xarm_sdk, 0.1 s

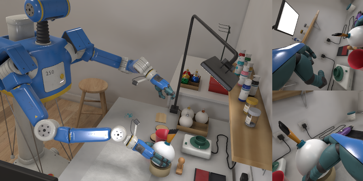R 803 -15 101, 52 72 -47, 81 -59 -1, 96, tips 15 -18 120, 21 106 123, 4 105 126. L 720 188 274, 50 21 -84, -83 38 -41, 30, tips 16 -16 107, 16 -78 108, 6 -44 74. Base. Camera 1113 -964 923, -40 79 -46, 86 50 11
right.set_servo_cartesian([802.6, -15.0, 101.1, -179.0, -62.2, 53.2])
right.set_gripper_position(850)
right.move_thumb(15.1, -17.8, 119.9)
right.move_index(20.9, 106.1, 123.2)
right.move_middle(3.9, 104.8, 125.9)
left.set_servo_cartesian([719.6, 188.0, 273.8, -154.2, 21.3, -104.5])
left.set_gripper_position(268)
left.move_thumb(15.6, -15.7, 107.1)
left.move_index(16.1, -78.3, 107.7)
left.move_middle(6.2, -43.6, 74.1)
base.move(0.0, 0.0, 0.0)

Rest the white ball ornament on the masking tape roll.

right.set_servo_cartesian([802.3, -14.6, 91.4, -179.2, -62.2, 53.2])
right.set_gripper_position(824)
right.move_thumb(13.2, -2.7, 123.0)
right.move_index(19.9, 87.2, 127.2)
right.move_middle(5.6, 91.6, 127.4)
left.set_servo_cartesian([719.4, 188.0, 273.9, -154.2, 21.3, -104.5])
left.move_thumb(15.7, -15.8, 107.0)
left.move_index(15.7, -79.1, 107.7)
left.move_middle(6.2, -43.7, 73.5)
base.move(-0.1, -0.2, 0.0)
